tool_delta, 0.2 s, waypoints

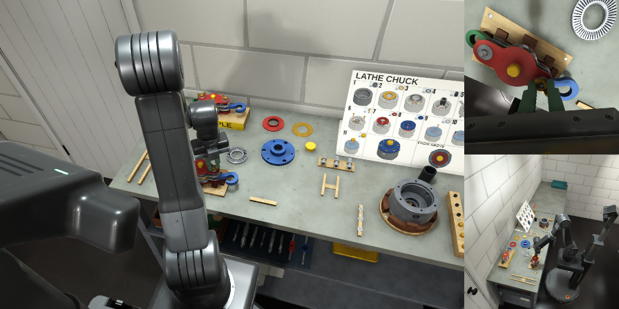R -116 825 690, 0 100 0, 95 0 30, 16. Base. Camera 921, -5 75 67, 100 7 0

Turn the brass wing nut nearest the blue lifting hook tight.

R501501500500500500524 B500500500
